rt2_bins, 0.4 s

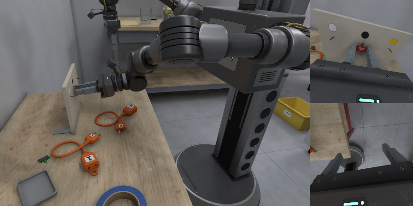R 519 -337 198, 0 0 -100, 0 -100 0, 110. L 695 -29 118, 98 -14 -15, -14 -99 -1, 29. Base. Camera 680 664 440, -32 -81 -49, -93 35 4

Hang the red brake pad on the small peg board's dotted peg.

0 128 128 128 128 128 128 0 128 128 128 128 128 128 135 128 128 128
